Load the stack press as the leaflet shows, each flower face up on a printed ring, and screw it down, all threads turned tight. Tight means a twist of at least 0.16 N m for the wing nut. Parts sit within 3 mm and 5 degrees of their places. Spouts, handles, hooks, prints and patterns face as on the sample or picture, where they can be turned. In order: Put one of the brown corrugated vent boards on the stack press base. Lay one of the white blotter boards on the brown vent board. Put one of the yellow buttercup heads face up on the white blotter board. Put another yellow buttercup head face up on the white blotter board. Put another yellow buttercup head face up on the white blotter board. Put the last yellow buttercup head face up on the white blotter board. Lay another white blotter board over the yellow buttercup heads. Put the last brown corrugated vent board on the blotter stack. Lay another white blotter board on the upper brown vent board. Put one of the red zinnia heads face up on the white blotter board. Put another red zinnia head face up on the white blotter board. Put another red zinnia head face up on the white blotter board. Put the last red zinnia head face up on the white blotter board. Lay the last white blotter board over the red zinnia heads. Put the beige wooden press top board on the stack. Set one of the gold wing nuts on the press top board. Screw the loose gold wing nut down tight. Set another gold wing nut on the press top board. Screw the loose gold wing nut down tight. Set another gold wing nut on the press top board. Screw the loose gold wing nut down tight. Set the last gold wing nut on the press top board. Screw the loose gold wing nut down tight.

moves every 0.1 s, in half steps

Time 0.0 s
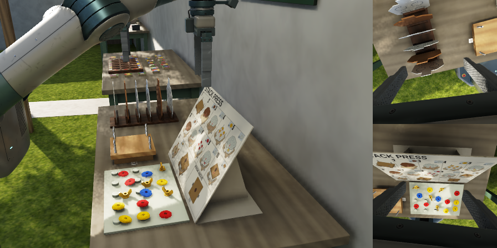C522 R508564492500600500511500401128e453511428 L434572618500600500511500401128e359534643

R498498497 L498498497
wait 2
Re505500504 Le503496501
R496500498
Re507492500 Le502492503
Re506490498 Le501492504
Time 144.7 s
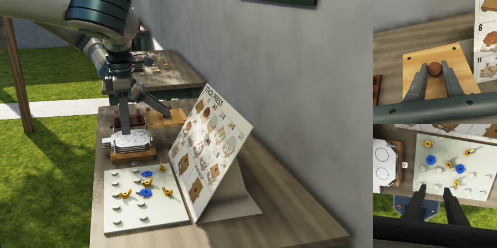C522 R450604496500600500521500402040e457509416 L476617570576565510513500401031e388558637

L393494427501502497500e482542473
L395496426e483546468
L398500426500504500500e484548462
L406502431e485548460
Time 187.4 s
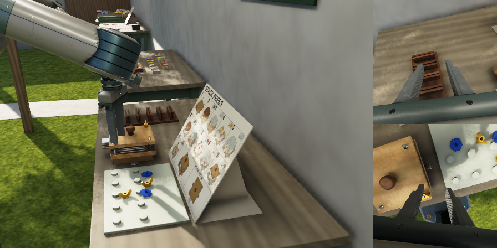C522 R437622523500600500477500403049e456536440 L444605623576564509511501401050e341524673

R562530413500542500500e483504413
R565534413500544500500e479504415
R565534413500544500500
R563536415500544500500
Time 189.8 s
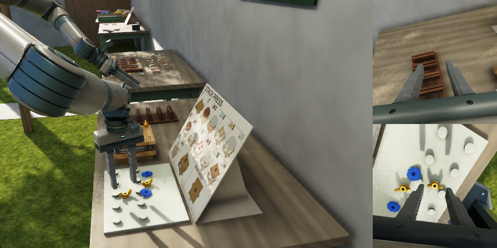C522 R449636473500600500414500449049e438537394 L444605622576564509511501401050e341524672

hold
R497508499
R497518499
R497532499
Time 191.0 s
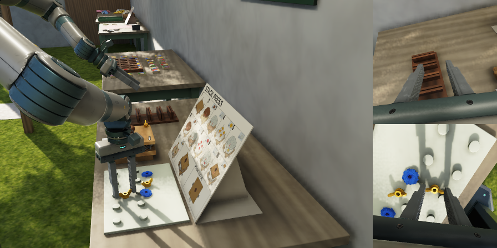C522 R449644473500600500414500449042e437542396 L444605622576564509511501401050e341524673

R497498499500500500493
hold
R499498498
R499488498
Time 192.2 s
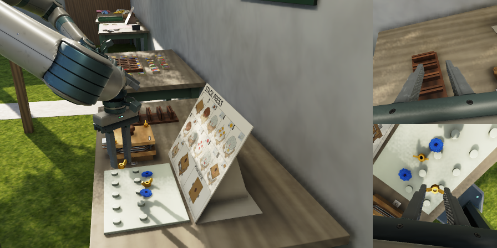C522 R445629491500600500429500430039e446538409 L444605622576564509511501401050e341524673

R470460609500456500500e543496608
R470464609500456500500e539494613
R471466608500456500500e534492616
R470470609500456500500e528492618
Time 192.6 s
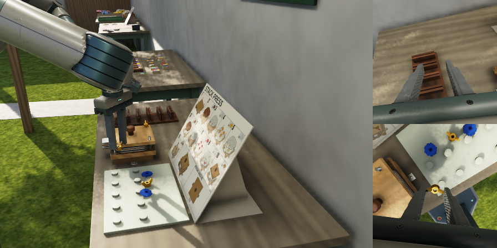C522 R440623510500600500450500413039e454537429 L444605623576564509511501401050e341524673

R471472611502456499500e522492620
R469478612503456501500e515492620
R469486612503456501500
R469492612501456502500
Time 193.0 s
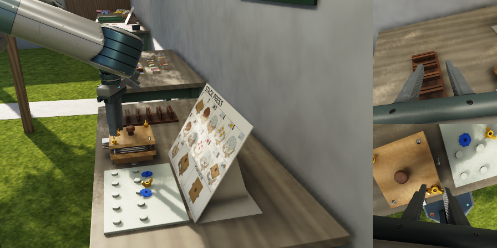C522 R434619533500600500478500402039e457535450 L444605623576564509511501401050e341524673

R469496612500456500500
R471498611502456499500
R472500605502458499500e484494614
R477502585502466499500e486490591
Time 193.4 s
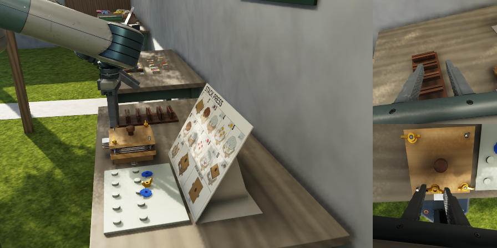C522 R429619552500600500504500400039e455535471 L444605623576564509511501401050e341524672

R484500559502476499500e487494567
R491500530
R495498511
hold
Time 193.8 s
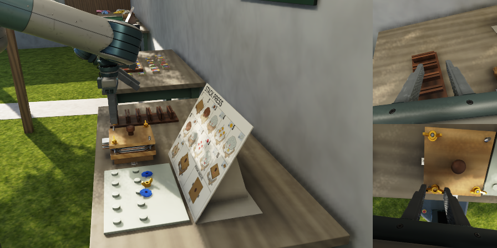C522 R428620558500600500512500401039e454535479 L444605622576564509511501401050e341524672

hold
hold
R496500501
R492502503
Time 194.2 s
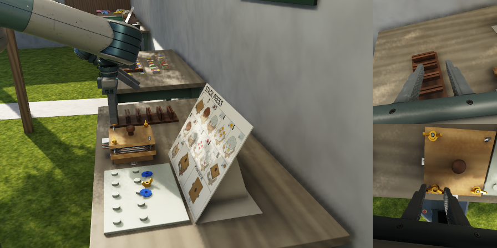C522 R428620558500600500512500401039e454535479 L444605623576564509511501401050e341524672

R488506508500502500500
R485510510500504500500
R487512509500504500500
R490514507
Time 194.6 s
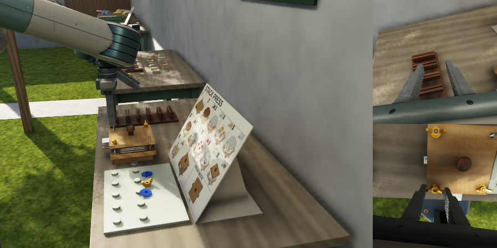C522 R426622560500600500510500401039e452536481 L444605623576564509511501401050e341524672

R492516503500498500500
R496516501500490500500
R499516498500484500500
R501514497502480499500
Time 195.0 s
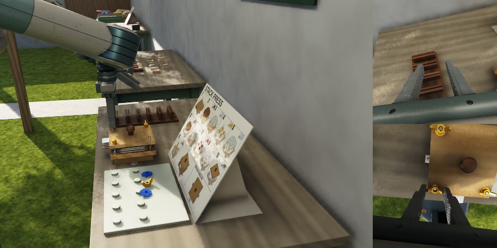C522 R425625561500600500516500401039e451538482 L444605622576564509511501401050e341524672

R498510497502480499500
R498506497500492500500
R499504498500536500500e494512502
R499504498500586500500
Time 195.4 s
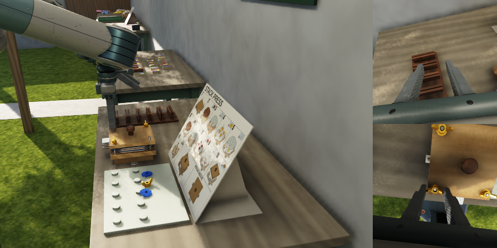C522 R425625561500600500511500401039e451538482 L444605622576564509511501401050e341524672

R499504498500622500500
R499504498500628500500e479548487
R499498498500592500500
R499494498500550500500
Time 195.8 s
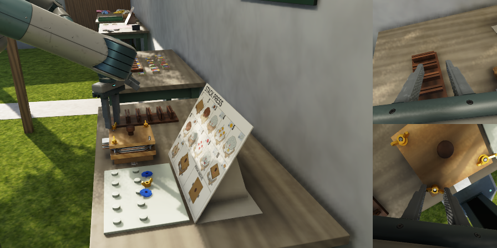C522 R425626561500600500449500414039e448545480 L444605622576564509511501401050e341524672

R499492498
hold
hold
hold
R499492498500500500513
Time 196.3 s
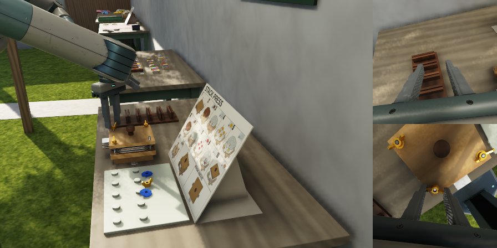C522 R425626561500600500445500416039e448546480 L444605623576564509511501401050e341524673

hold
hold
hold
R506500491
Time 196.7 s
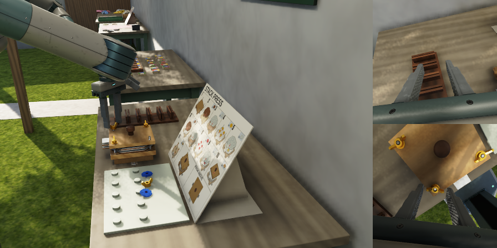C522 R425625561500600499445500416052e448545480 L444605622576564509511501401050e341524672

R522502478
R533500478
R536498493
R517498511502496499500
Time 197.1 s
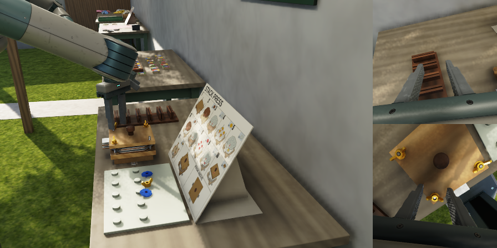C522 R430625559500600500445500416052e449545477 L444605622576564509511501401050e341524672

R481498522502490499500
R453498531500484500500
R441498542500480500500e482500555
R451498549500480500500e481496561
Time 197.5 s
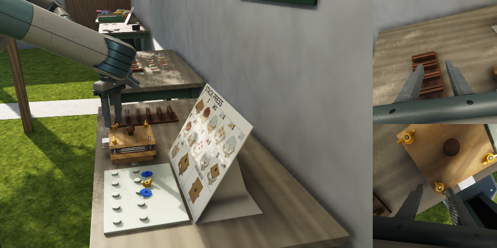C522 R425625564500600500452500412052e447545483 L444605623576564509511501401050e341524672

R473498554500482500500e482492560
R501500548500482500500
R526498538501482502500
R545498521502480499500
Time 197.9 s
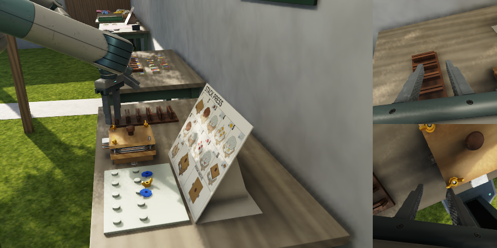C522 R424625572500600499462499407052e445544492 L444605623576564509511501401050e341525673

R558498500502480499500
R555498478502480499500
R547498459502482499500
R522498450502480499500
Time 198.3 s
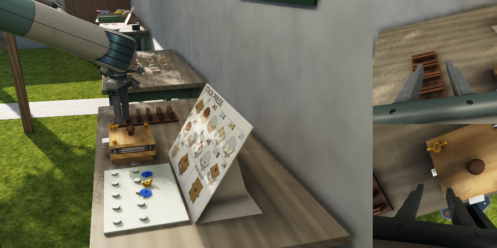C522 R433625570500600500475500403052e448541488 L444605623576564509511501401050e341525673

R494498448500480500500e518492462
R466498456500480500500e511496476
R445500467500482500500e502500492
R429500487500480500500
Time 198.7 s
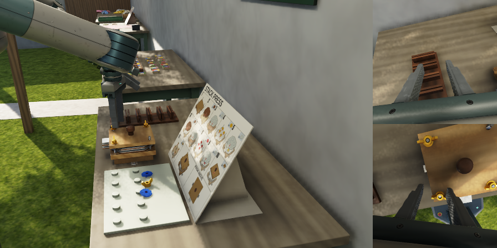C522 R428625563500600501486501401052e450541482 L444605622576564509511501401050e341524673

R426500508498480501500
R437498528498480501500
R460498544500482500500
R486498548500482500500
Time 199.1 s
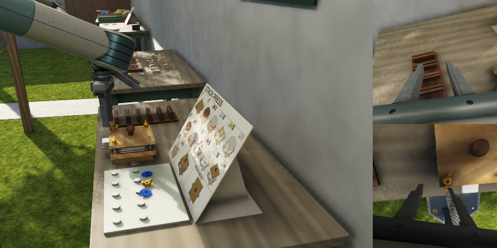C522 R419625568500600500498500400052e447542489 L444605623576564509511501401050e341524672

R514498546500482500500
R538498535500482500500
R555498518502480499500
R560498496502480499500
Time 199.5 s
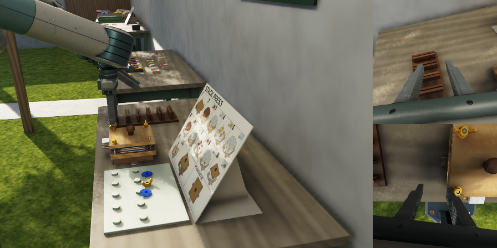C522 R425625574500600500510500400052e446540494 L444605623576564509511501401050e341524672

R555498475502480499500e521482474
R533498459500482500500e523484466
R508498447500480500500e522490461
R481498446500480500500e516496463
